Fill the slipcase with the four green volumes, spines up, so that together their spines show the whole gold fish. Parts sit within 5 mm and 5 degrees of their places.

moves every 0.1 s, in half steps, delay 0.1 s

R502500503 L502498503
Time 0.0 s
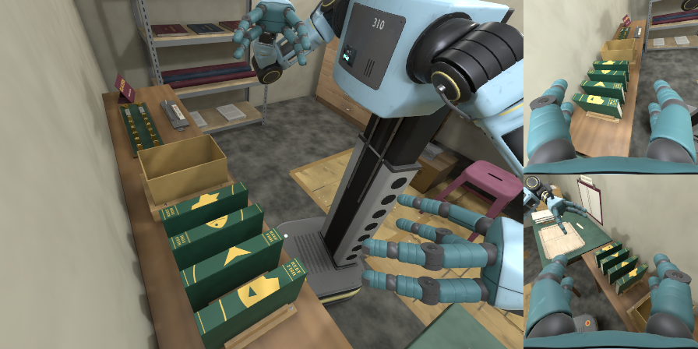C543 R504531376494543410400499506112t519434631i519566631m481566631r481434631e506570470 L540556288428542555567523570112t519566631i519434631m481434631r481566631e627562310

B500496500
B501484500
B502469500
R498498515 B503456500
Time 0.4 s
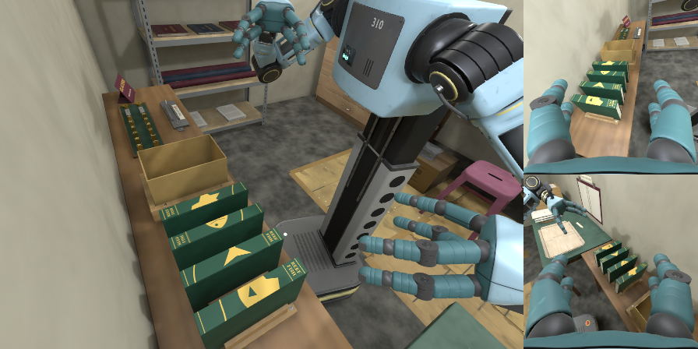C543 R502531381494543410400499506112t519434631i519566631m481566631r481434631e504570477 L539557293428541556567522570112t519566631i519434631m481434631r481566631e625562317

B503447500
B503443499
B503444499
B503449500
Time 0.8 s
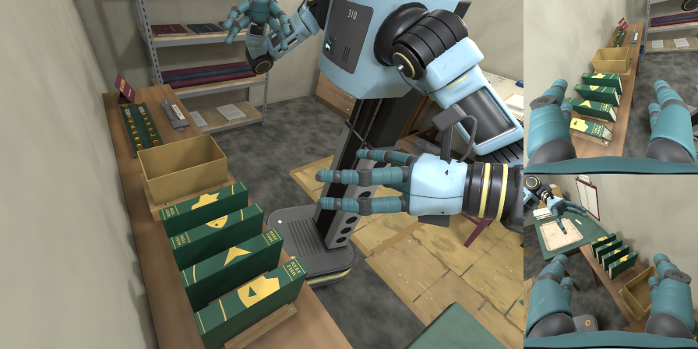C543 R493531410494543410400499506112t519434631i519566631m481566631r481434631e497570499 L530555322428542555568523570112t519566631i519434631m481434631r481566631e618562340

B502459500
B501472500
B501487500
hold
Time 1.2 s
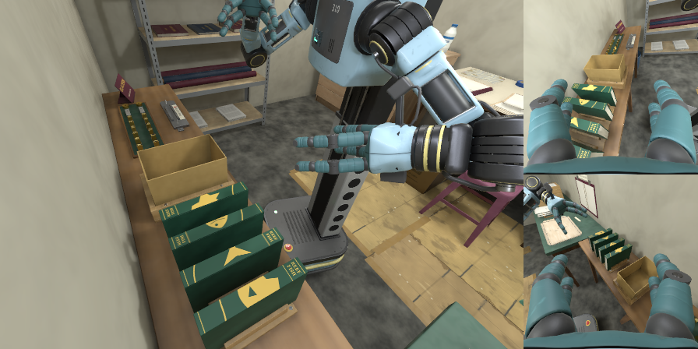C543 R490531420494542410400499506112t519434631i519566631m481566631r481434631e493570512 L527555332428542555568523570112t519566631i519434631m481434631r481566631e614562352

hold
hold
hold
hold
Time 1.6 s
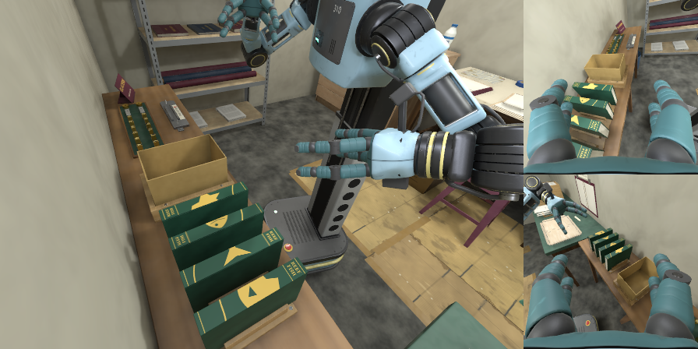C543 R491531417494543410400499506112t519434631i519566631m481566631r481434631e493570511 L528556329428542556568522570112t519566631i519434631m481434631r481566631e614562352

hold
hold
hold
hold
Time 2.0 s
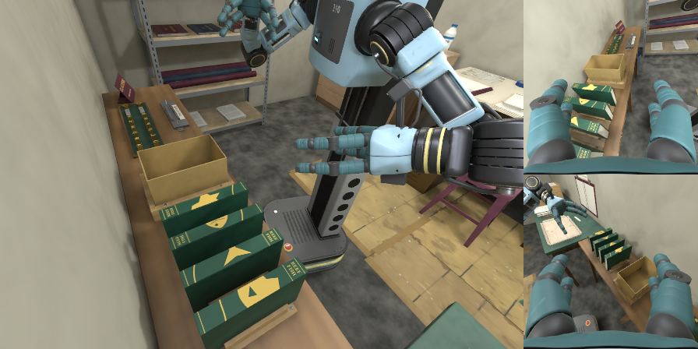C543 R491531418494543410400499506112t519434631i519566631m481566631r481434631e493570511 L527556330428542556568522570112t519566631i519434631m481434631r481566631e614562352

hold
hold
hold
hold
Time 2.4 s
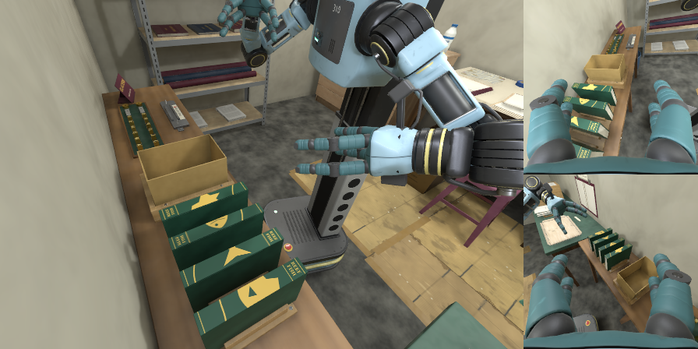C543 R491531418494543410400499506112t519434631i519566631m481566631r481434631e493570511 L527556330428542556568522570112t519566631i519434631m481434631r481566631e614562352

hold
L495502503498502501500
L484510508495508503500e483510492
L466522514493516507500e468518487
L447532521487524510500e451524478
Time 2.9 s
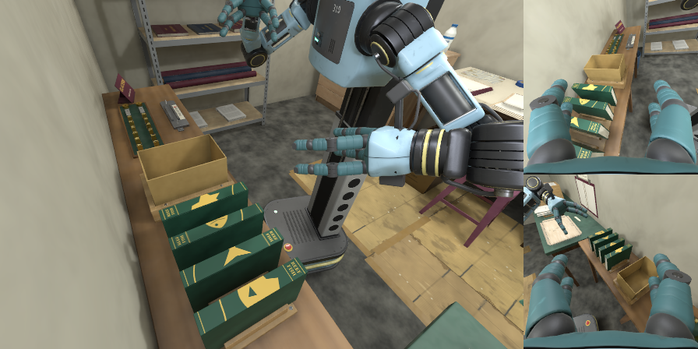C543 R491531418494543410400499506112t519434631i519566631m481566631r481434631e493570511 L525557331430542558570525567112t519566631i519434631m481434631r481566631e612564351

L429542530481532512500e435528472
L413548538475540513500e420528465
L400550548467548516500e405524460
L390550554458556516500e391516457
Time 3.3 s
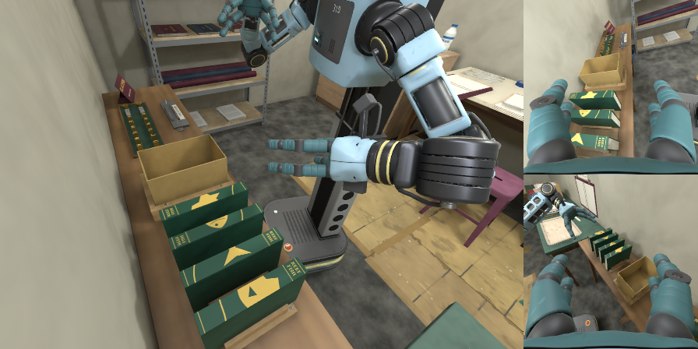C543 R491531418494543410400499506112t519434631i519566631m481566631r481434631e493570511 L512565336440544566580537548112t519566631i519434631m481434631r481566631e600568346

L388550558449562517500e383504455
L389548557442568517500e379490453
L397544547434570515500e379474453
L408540534427570512500e383460455
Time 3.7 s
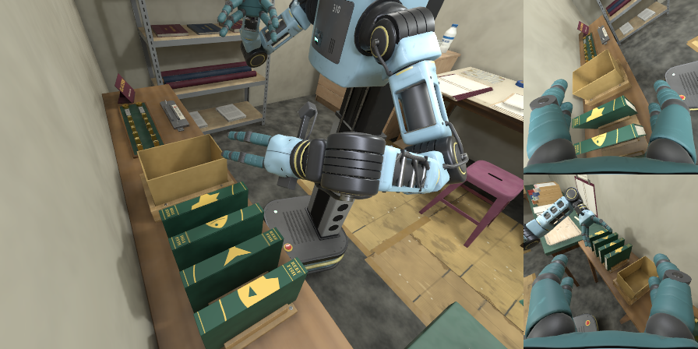C543 R491531418494543410400499506112t519434631i519566631m481566631r481434631e493570511 L496573344458557571585551510112t519566631i519434631m481434631r481566631e581568338

L422536511422570511500e394444458
L438530487420566507500e406436462
L452522461421562502500e421428467
L468512440423554498500e434426470
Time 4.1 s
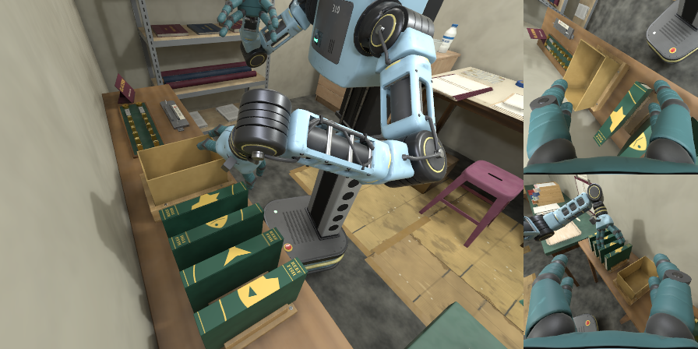C543 R491531418494543410400499506112t519434631i519566631m481566631r481434631e493570511 L483580345482585550573546450112t519566631i519434631m481434631r481566631e564558332

L480502426428548493500e449426475
L490494416434540492500e463432478
L499486416442534489500e473440484
L508484422451526490500e484450486
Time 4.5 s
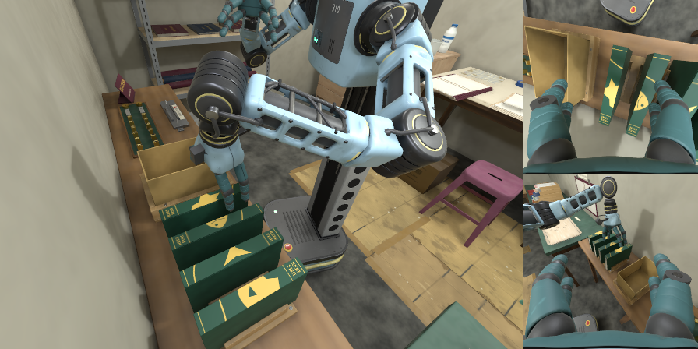C543 R491531418494543410400499506112t519434631i519566631m481566631r481434631e493570511 L480581331494598518558518421112t519566631i519434631m481434631r481566631e557547328

L509484435463518490500e488460491
L509486454474512493500e491472494
L506490472e493482497
L504494488492502498500
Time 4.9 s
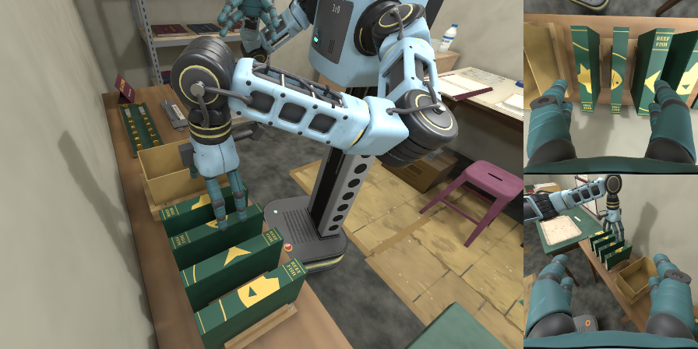C543 R491531418494543410400499506112t519434631i519566631m481566631r481434631e493570511 L481579322499600503552503414112t519566631i519434631m481434631r481566631e556542327

hold
L501498502497500499500
L502498503
hold
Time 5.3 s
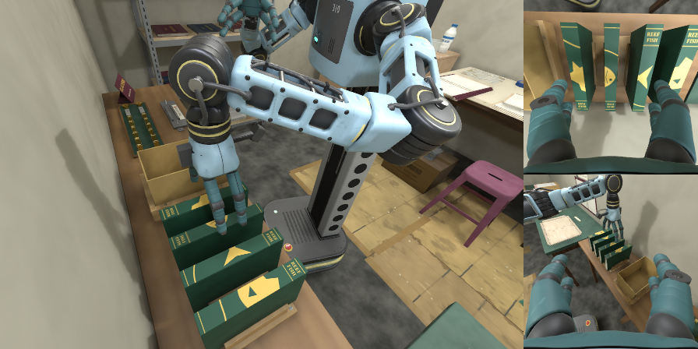C543 R491531418494543410400499506112t519434631i519566631m481566631r481434631e493570511 L482579321500600500551500414112t519566631i519434631m481434631r481566631e556541327

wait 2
L503498505
L503496505
L503496505
hold
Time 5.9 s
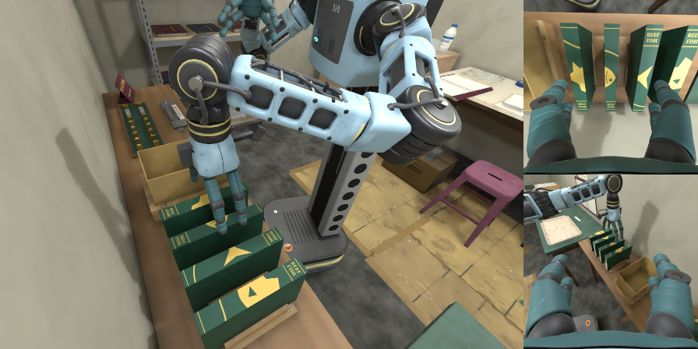C543 R491531418494543410400499506112t519434631i519566631m481566631r481434631e493570511 L482579321500600500551500414112t519566631i519434631m481434631r481566631e556541327

hold
hold
L502516503t500488500i500512500m500512500r500488500
L502536503
L502556503t500489500i500511500m500511500r500489500
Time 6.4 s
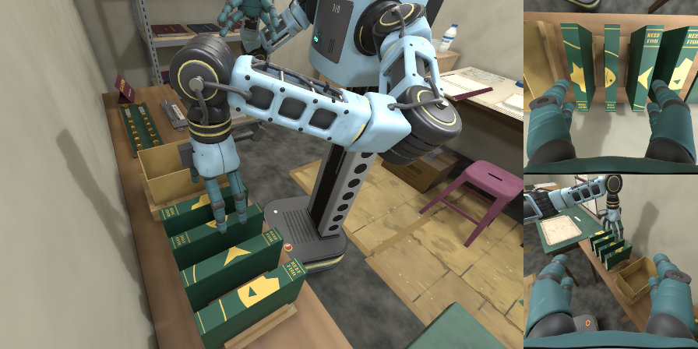C543 R491531418494543410400499506112t519434631i519566631m481566631r481434631e493570511 L482582322500600500551500414095t519555631i519444632m481444632r481556631e557542327

L501568502t500489499i500510499m500510499r500490499
L501572502t500489500i500511500m500511500r500489500
L501568502t500489500i500511500m500511500r500489500
L502560503t500488500i500512500m500512500r500488500
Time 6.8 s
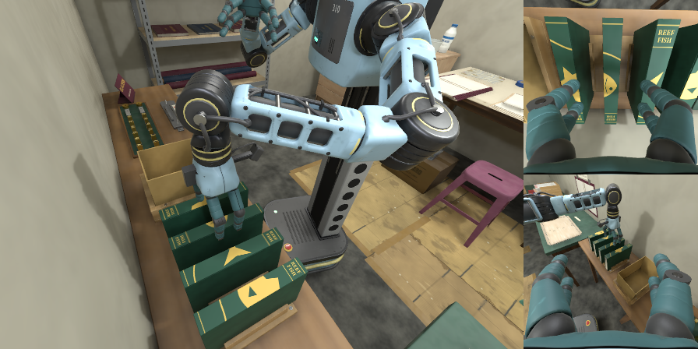C543 R491531418494543410400499506112t519434631i519566631m481566631r481434631e493570511 L482593321500600500551500414070t519542631i519456631m481456631r481544631e558545328

L504550502t500488500i500511500m500511500r500489500
L504534502t500488500i500511500m500511500r500489500
L502520503t500495500i500511500m500511500r500489500
Lt500495500i500505500m500505500r500495500
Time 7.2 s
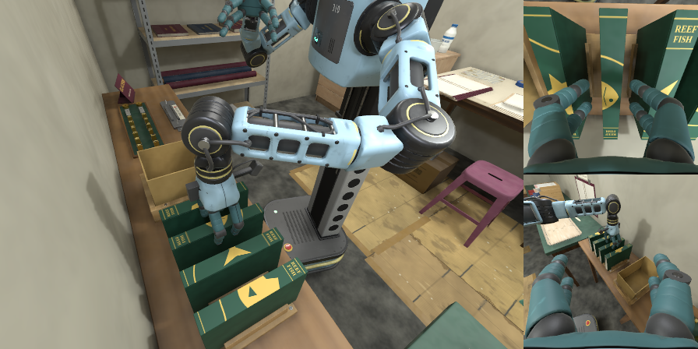C543 R491531418494543410400499506112t519434631i519566631m481566631r481434631e493570511 L482599322500600500551500414048t519531631i519467631m481467631r481533631e558547328

Li500505500m500505500r500495500
L501498502t500494499i500507499m500507499r500493499
Lt500499500i500501500m500501500r500499500
Lt500501500i500501500m500501500r500499500
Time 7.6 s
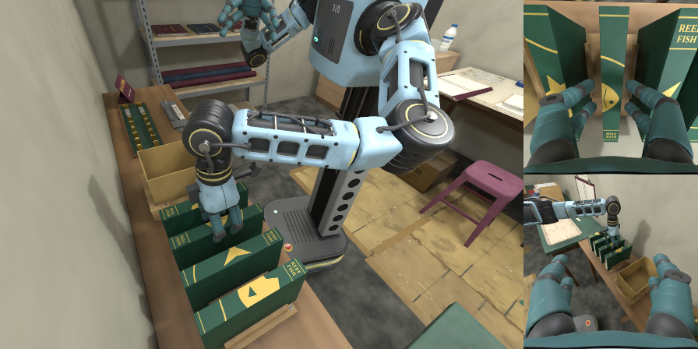C543 R491531418494543410400499506112t519434631i519566631m481566631r481434631e493570511 L482600321500600500551500414039t519528631i519472631m481472631r481528631e558547328

Li500499500m500499500r500501500
Lt500495500i500505500m500505500r500495500
L502500499t500495500
L502502499t500495500i500505500m500505500r500495500
Lt500495500i500505500m500505500r500495500
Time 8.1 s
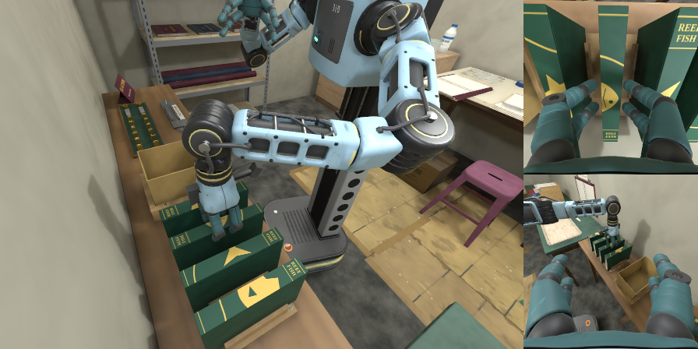C543 R491531418494543410400499506112t519434631i519566631m481566631r481434631e493570511 L482600321500600500551500414029t519523631i519477631m481477631r481523631e558547328

Lt500495500i500505500m500505500r500495500
Lt500495500i500505500m500505500r500495500
Lt500501500i500501500m500500499r500495500
Lt500495498i500508497m500508497r500492497
Lt500486494i500521491m500522491r500480491
Lt500478490i500533484m500533484r500469484
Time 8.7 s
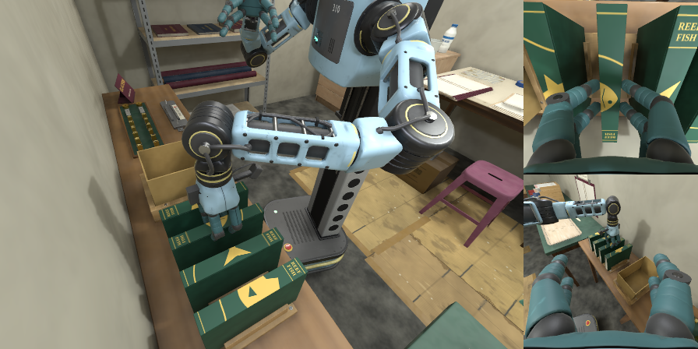C543 R491531418494543410400499506112t519434631i519566631m481566631r481434631e493570511 L482600321500600500551500414023t519519631i519480631m481480631r481519631e558547328

L502488503t500477489i500534482m500534482r500467482
L501470502t500478490
L501446502
L502418503
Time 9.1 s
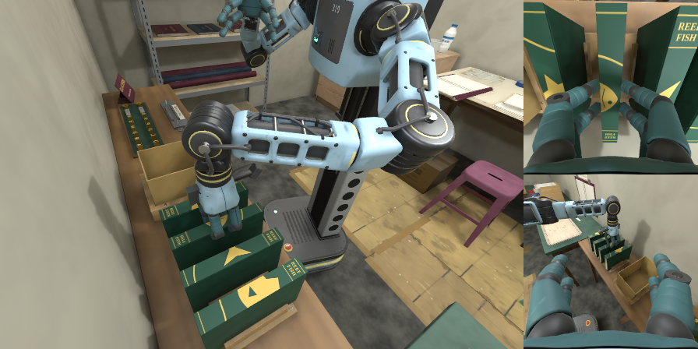C543 R491531418494543410400499506112t519434631i519566631m481566631r481434631e493570511 L482598321500600500551500414021t519518630i519481631m481481631r481518631e558546328

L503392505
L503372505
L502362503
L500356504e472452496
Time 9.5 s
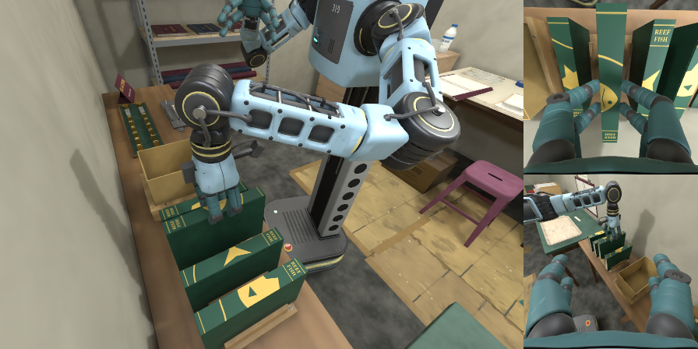C543 R491531418494543410400499506112t519434631i519566631m481566631r481434631e493570511 L482579321500600500551500414021t519518630i519481631m481481631r481518631e556541327

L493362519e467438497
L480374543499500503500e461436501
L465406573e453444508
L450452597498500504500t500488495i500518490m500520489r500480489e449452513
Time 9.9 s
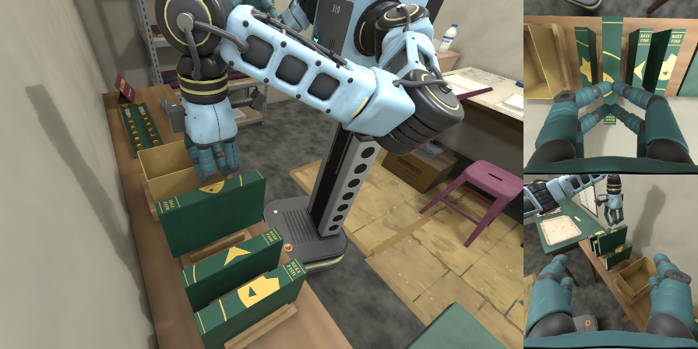C543 R491531418494543410400499506112t519434631i519566631m481566631r481434631e493570511 L479559326499600500551500414000t519507626i519496625m481495625r481505626e550532327

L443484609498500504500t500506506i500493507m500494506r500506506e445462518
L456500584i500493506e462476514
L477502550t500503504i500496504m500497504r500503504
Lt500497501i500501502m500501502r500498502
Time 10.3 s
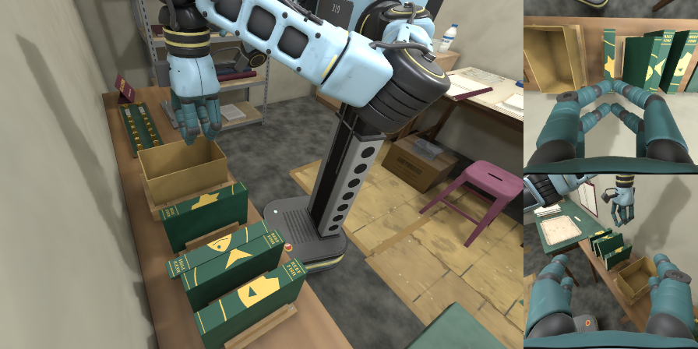C543 R490531418494543410400499506112t519434631i519566631m481566631r481434631e493570511 L471557339498600498551500414004t519511631i519492630m481490630r481509630e544527329

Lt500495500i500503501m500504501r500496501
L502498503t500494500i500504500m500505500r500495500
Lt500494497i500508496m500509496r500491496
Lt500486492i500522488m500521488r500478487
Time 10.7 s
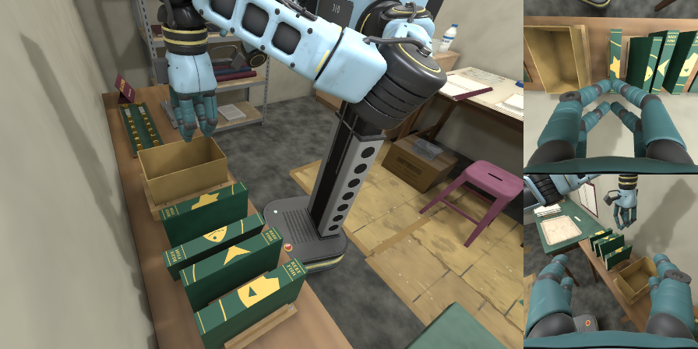C543 R491531418494543410400499506112t519434631i519566631m481566631r481434631e493570511 L471557341497600499551500414000t519506631i519493631m481493631r481506632e544527329

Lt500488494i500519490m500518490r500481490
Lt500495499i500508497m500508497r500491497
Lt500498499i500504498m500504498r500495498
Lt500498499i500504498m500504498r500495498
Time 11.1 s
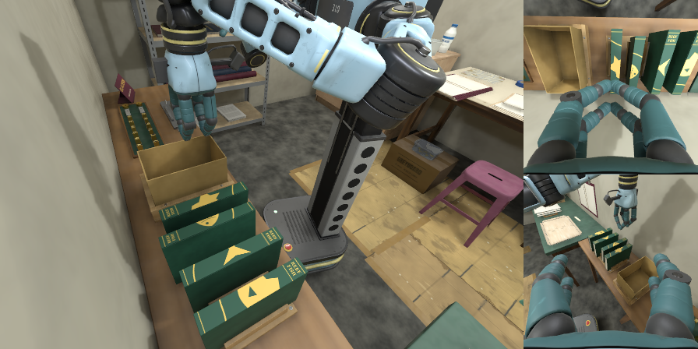C543 R491531418494543410400499506112t519434631i519566631m481566631r481434631e493570511 L471557341497600499551500414000t519506631i519494631m481494631r481506632e544527329

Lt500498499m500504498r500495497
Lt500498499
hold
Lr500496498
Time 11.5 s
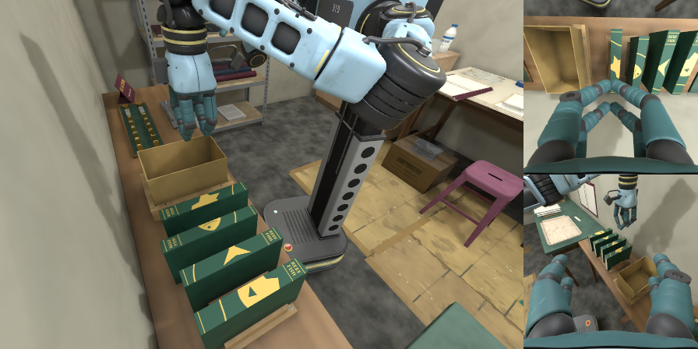C543 R491531418494543410400499506112t519434631i519566631m481566631r481434631e493570511 L471557341497600499551500414000t519507631i519494631m481493631r481506631e544527329

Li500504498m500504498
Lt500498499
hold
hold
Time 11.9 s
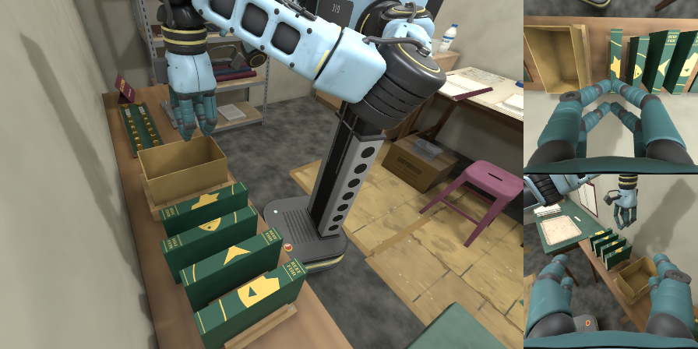C543 R491531418494543410400499506112t519434631i519566631m481566631r481434631e493570511 L471557341497600499551500414000t519507631i519494631m481493631r481506631e544527329

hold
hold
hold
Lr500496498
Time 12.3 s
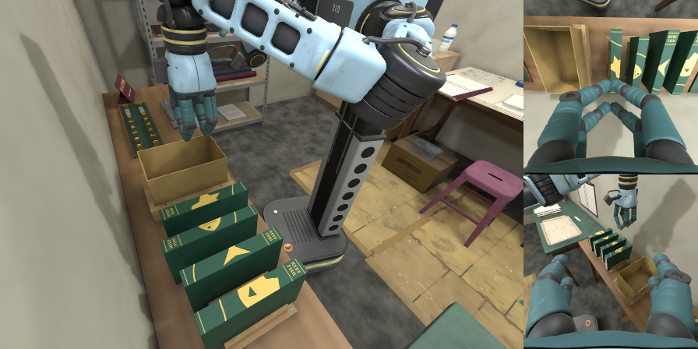C543 R491531418494543410400499506112t519434631i519566631m481566631r481434631e493570511 L471557341497600499551500414000t519507631i519494631m481493631r481506631e544527329

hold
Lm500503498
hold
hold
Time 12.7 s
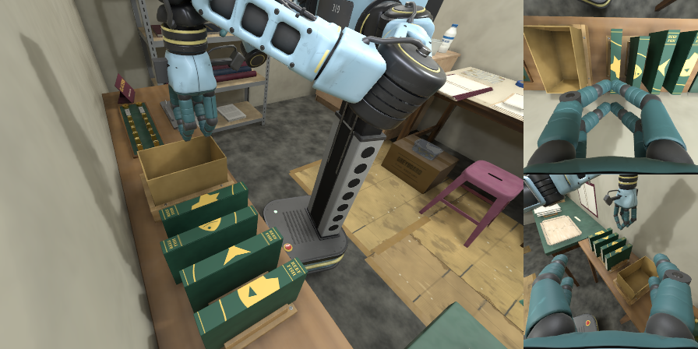C543 R491531418494543410400499506112t519434631i519566631m481566631r481434631e493570511 L471557341497600499551500414000t519507631i519494631m481493631r481506631e544527329

Li500503498
L506506494t500501499i500501499m500501499r500499499
L510520482t500510501i500490501m500491501r500510501
L515536467t500520501i500479501m500480501r500521501
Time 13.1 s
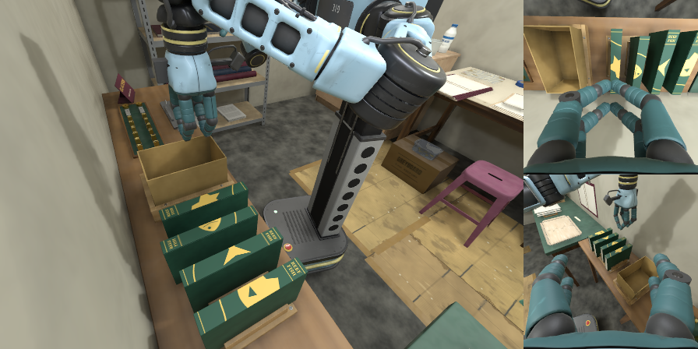C543 R491531418494543410400499506112t519434631i519566631m481566631r481434631e493570511 L471558340497600499551500414000t519508630i519493630m481492630r481506631e545527329

L518550453501500497500t500521501i500477501m500478501r500523501
L522558444i500484500m500484500r500517500
L524562440501500497500t500506499r500508499
L524564440m500498499
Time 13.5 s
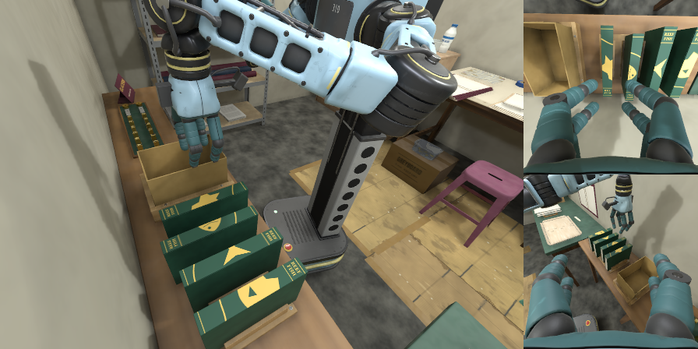C543 R491531418494543410400499506112t519434631i519566631m481566631r481434631e493570511 L474567331499600500551500414042t519530631i519471632m481471631r481529632e549530327

L525566445
L522568451500500500500t500499500i500501500m500501500
L518570461
L513572471501500497500r500499500
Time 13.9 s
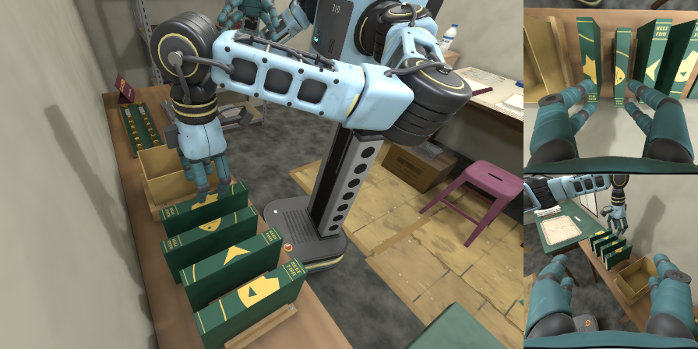C543 R491531418494543410400499506112t519434631i519566631m481566631r481434631e493570511 L477579322499600500551500414042t519529631i519471631m481471631r481530631e554532326

L509572480
L507568489
L504562495
L504556500
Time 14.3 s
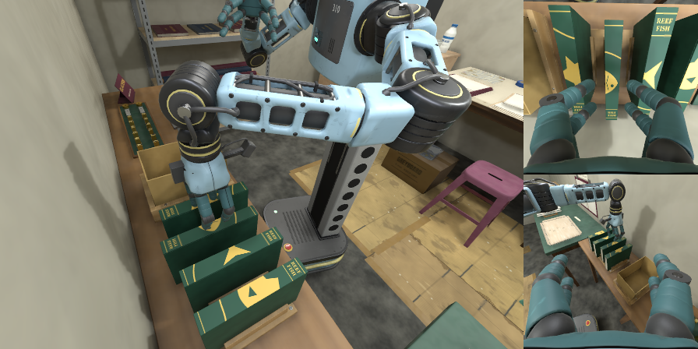C543 R491531418494543410400499506112t519434631i519566631m481566631r481434631e493570511 L478589319501600500551500414042t519529631i519471631m481471631r481529631e554535326

L502550503
L502546503
L502540503
L502530503
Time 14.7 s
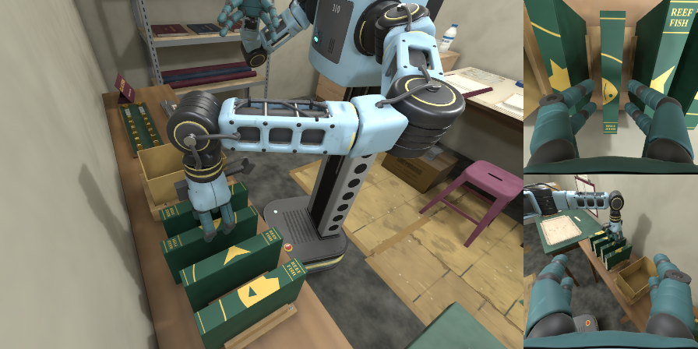C543 R491531418494543410400499506112t519434631i519566631m481566631r481434631e493570511 L478598319501600500551500414042t519529631i519471631m481471631r481529631e554538327

hold
hold
L501500502
hold
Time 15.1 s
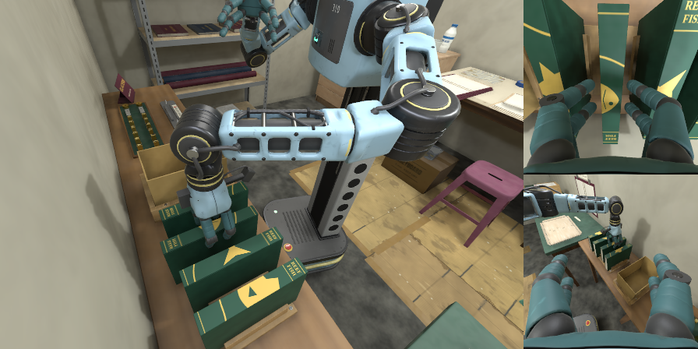C543 R491531418494543410400499506112t519434631i519566631m481566631r481434631e493570511 L478601319501600500551500414042t519529631i519471631m481471631r481529631e554538327

hold
L501500502t500495500i500506500m500505500r500495500
L501502502
Lt500495500i500506500m500505500r500495500
Lt500496500i500506500m500505500r500495500
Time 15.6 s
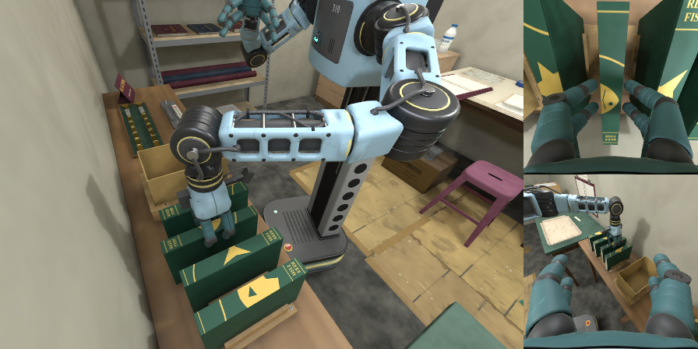C543 R491531418494543410400499506112t519434631i519566631m481566631r481434631e493570511 L478601319500600500551500414032t519524631i519476631m481475631r481525631e554539327

Lt500496500i500506500m500505500r500495500
Lt500496500i500506500m500505500r500495500
Lt500501500i500501499m500505500r500495500
Lt500499500i500503499m500501500r500498500
Lt500490497i500516494m500514495r500486495
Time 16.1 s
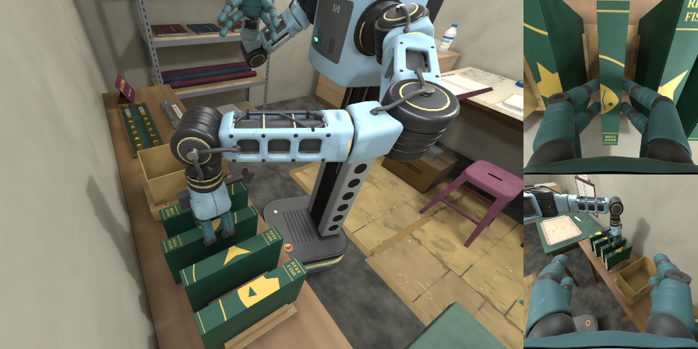C543 R491531418494543410400499506112t519434631i519566631m481566631r481434631e493570511 L478601319500600500551500414025t519522631i519480631m481480631r481521632e554539327

Lt500481493i500528487m500526488r500473488
Lt500477490i500535481m500534482r500465481
L501496502
L501488502r500467482
L501480502
L501468502
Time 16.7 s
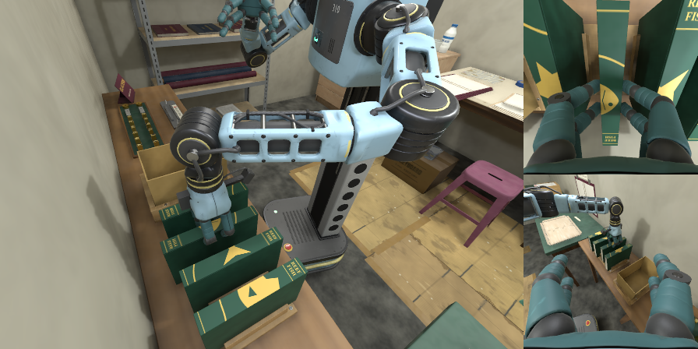C543 R491531418494543410400499506112t519434631i519566631m481566631r481434631e493570511 L478601319501600500551500414021t519519630i519482631m481481631r481519631e554538327

L502460503e501482497
L503456505
L503460505
L502472503
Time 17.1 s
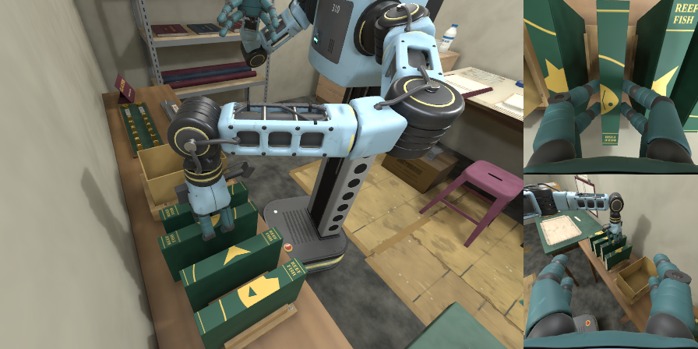C543 R491531418494543410400499506112t519434631i519566631m481566631r481434631e493570511 L478596319500600500551500414021t519519630i519482631m481481631r481519631e555536326

hold
hold
hold
hold
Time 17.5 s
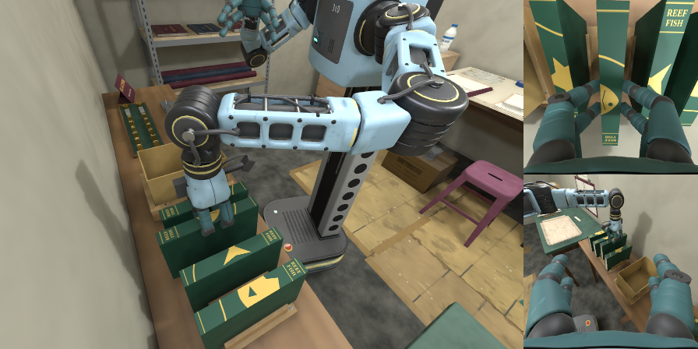C543 R491531418494543410400499506112t519434631i519566631m481566631r481434631e493570511 L478594319500600500551500414021t519519630i519482631m481481631r481519631e555535326

L502468503
L502438503
L502404503
L502382503
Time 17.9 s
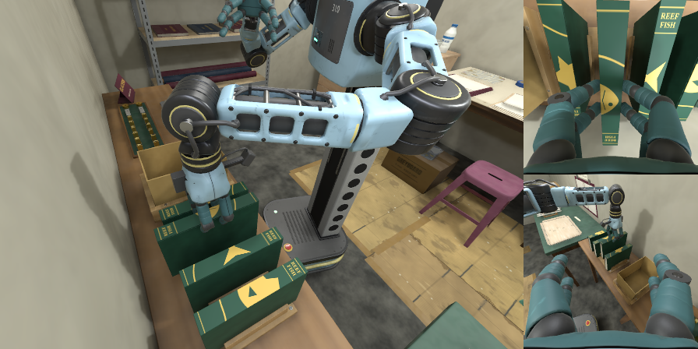C543 R491531418494543410400499506112t519434631i519566631m481566631r481434631e493570511 L478587319500600500551500414021t519519630i519482631m481481631r481519631e555534326

L503366505
L501360509
L491370531498500501500
L478388559
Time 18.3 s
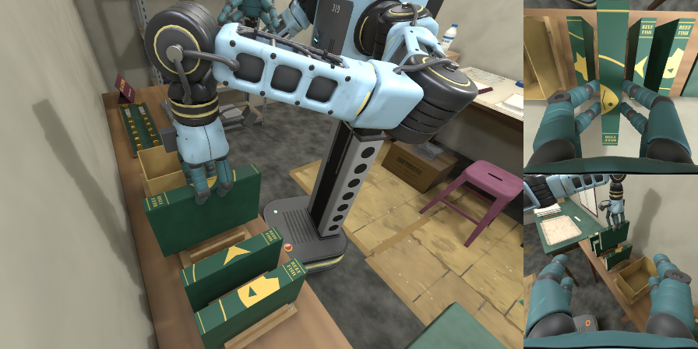C543 R491531418494543410400499506112t519434631i519566631m481566631r481434631e493570511 L477564321500600500551500414021t519519630i519482631m481481631r481519631e552529326

L462426590498500504500
L450460613498500504500e441490523
L446490625498500504500
L444504629498502504500
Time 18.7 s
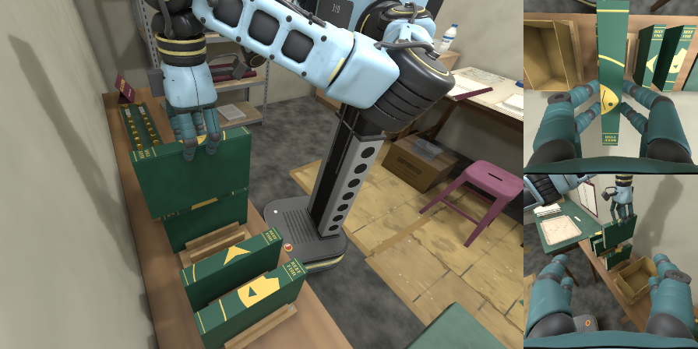C543 R491531418494543410400499506112t519434631i519566631m481566631r481434631e493570511 L470558336498600499551500414021t519519630i519482631m481481631r481519631e544527329

L445508631496502505500
L445510628
L449508623499500506500
L454508611499500506500
